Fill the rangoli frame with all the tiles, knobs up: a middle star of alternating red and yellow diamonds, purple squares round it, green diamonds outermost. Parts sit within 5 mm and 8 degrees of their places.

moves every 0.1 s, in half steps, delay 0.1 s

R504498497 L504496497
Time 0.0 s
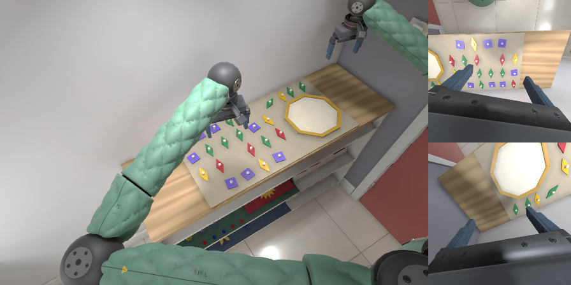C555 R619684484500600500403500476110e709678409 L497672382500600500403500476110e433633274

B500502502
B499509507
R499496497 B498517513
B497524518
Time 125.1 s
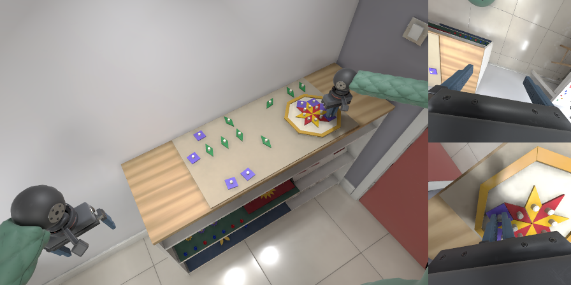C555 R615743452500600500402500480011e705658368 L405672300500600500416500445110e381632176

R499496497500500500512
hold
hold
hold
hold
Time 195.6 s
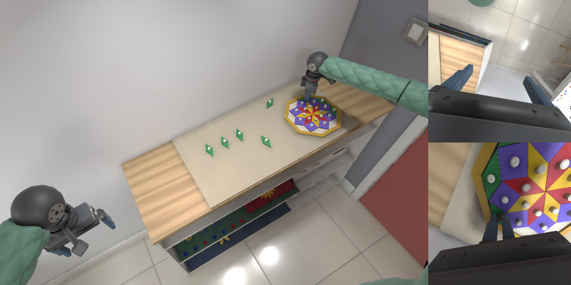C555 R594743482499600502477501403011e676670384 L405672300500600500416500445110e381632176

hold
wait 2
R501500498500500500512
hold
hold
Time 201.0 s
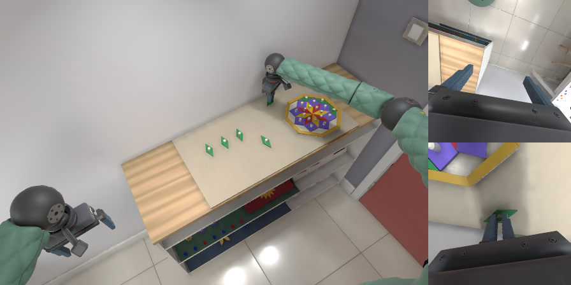C555 R551740481500600500439500421011e644678394 L405672300500600500416500445110e381632176

R585476473499514502500
R606494466499516502500
R605504465499516502500
R581508473500514500500
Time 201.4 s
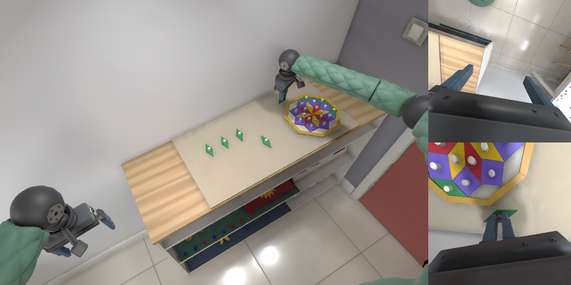C555 R566735476500600500432500426011e661674390 L405672299500600500416500445110e381632176

R542506488
R513504496
hold
hold
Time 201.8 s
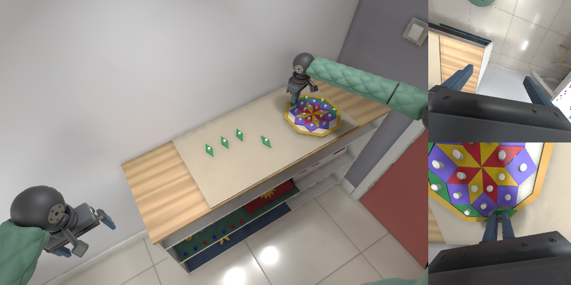C555 R578737473500600500428500431011e670673386 L405672299500600500417500445110e381632176

hold
hold
hold
hold
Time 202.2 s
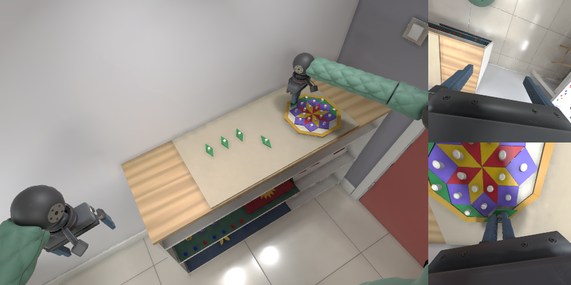C555 R578737473500600500428500431011e671673386 L405672300500600500416500445110e381632176

R499498497
R497496496
hold
hold
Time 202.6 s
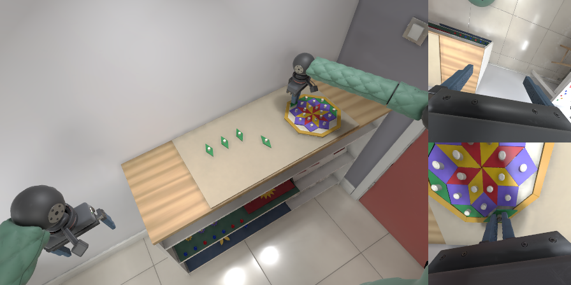C555 R577737472500600500428500431011e671673386 L405672300500600500416500445110e381632176

hold
R501508498503502504500
R499518497505502507500
R499520497507502508500
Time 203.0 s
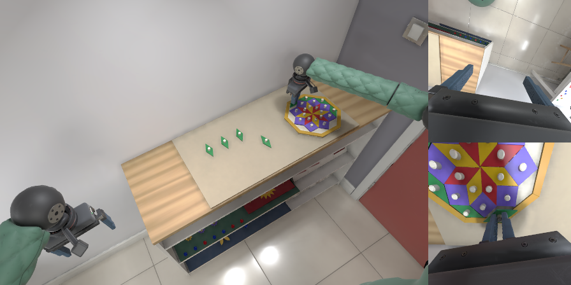C555 R577739472497600502427499431011e672674385 L405672299500600500416500445110e381632176

R501514498507500508500
R503506499
R505500498
R504498497498500499500
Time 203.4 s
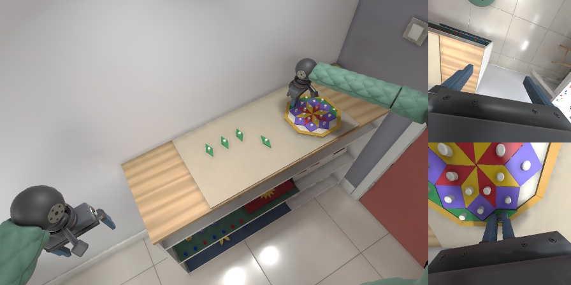C555 R577742472494600505428499431011e674675384 L405672299500600500417500445110e381632176

R504498497497500496500
R504500497495500493500
R501502498495500493500
R499502497496500494500
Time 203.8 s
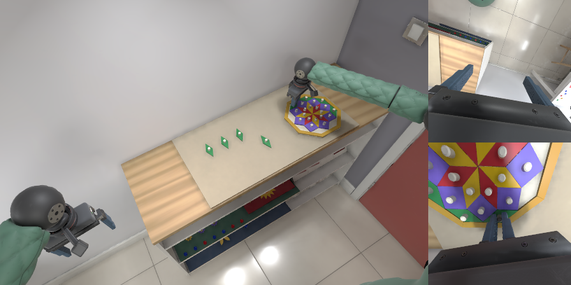C555 R578743472498600501427499431011e671675385 L405672300500600500416500445110e381632176

R501502498497500496500
hold
hold
hold
R501498498
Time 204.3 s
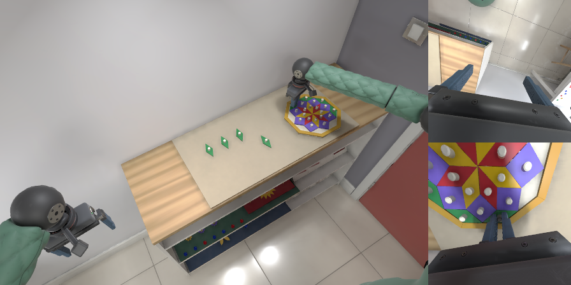C555 R578743472499600500428500431011e670676385 L405672299500600500416500445110e381632176

hold
R501500498
hold
R501500498500500500500
hold
hold
R501500498500500500512
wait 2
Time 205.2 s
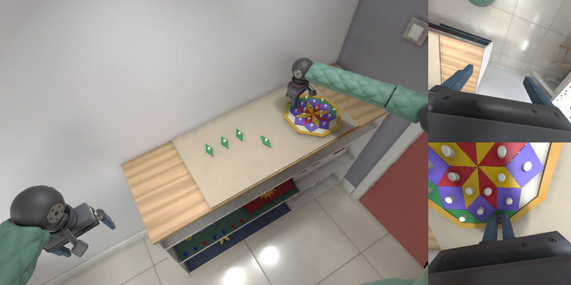C555 R578743472500600500427500431011e670676385 L405672299500600500417500445110e381632176

hold
R501488498
R501474498
R497464496
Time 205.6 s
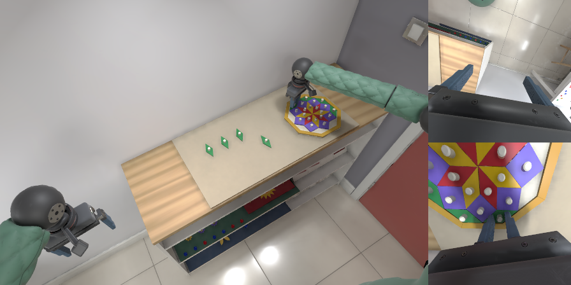C555 R578742472500600500427500431023e670676385 L405672300500600500416500445110e381632176

R488462492e486490511
R468470479
R437478464500502500500
R412486452
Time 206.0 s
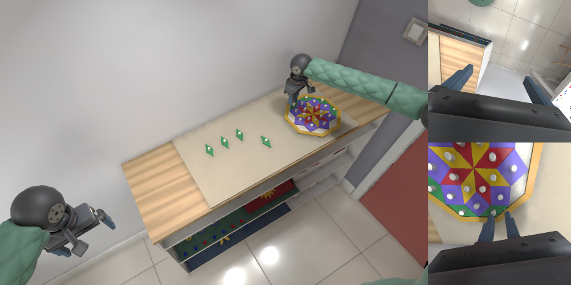C555 R573736469500600500427500431023e670673386 L405672299500600500417500445110e381632176

R399492443500502500500
R395496438
R393496437500502500500e427524517
R393498437500502500500e419522518
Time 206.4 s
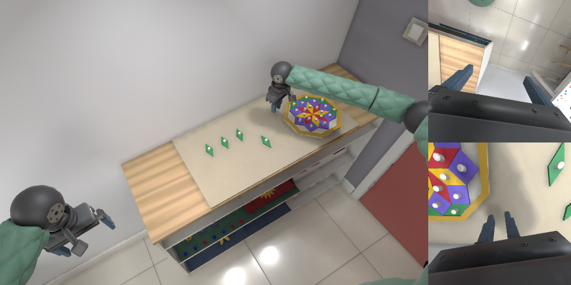C555 R550735457500600500426500432023e659678389 L405672300500600500416500445110e381632176

R395500438
R393502437499502502500
R393510437
R403518444500502500500
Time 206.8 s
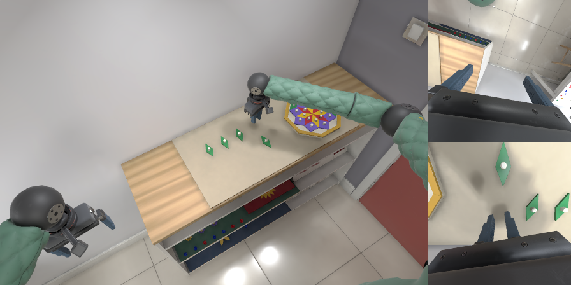C555 R526736443500600500425500434023e644683391 L405672299500600500416500445110e381632176

R419522453
R445520468e442516500
R477514484
R494506495
